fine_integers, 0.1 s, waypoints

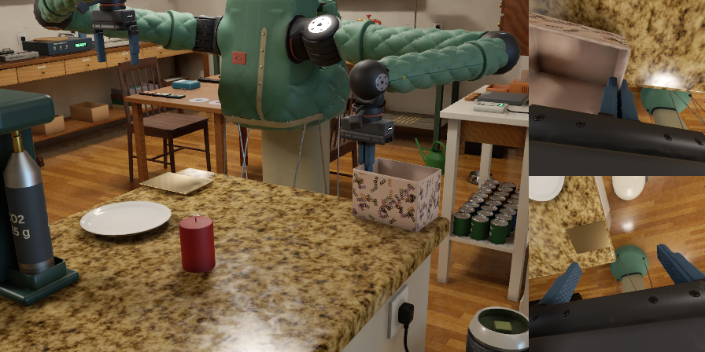R 740 6 334, 0 0 -100, 0 -100 0, 110. L 602 637 95, 0 0 -100, -11 -99 0, 3. Camera 1833 1196 533, -78 -54 -32, -56 83 -3
73961,579,33359,31392,-3,-29,11000,60245,63690,9517,31349,-1696,52,277

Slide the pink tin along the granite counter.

73998,595,33408,31403,-3,-14,11000,60359,63307,10206,31313,-1548,97,0
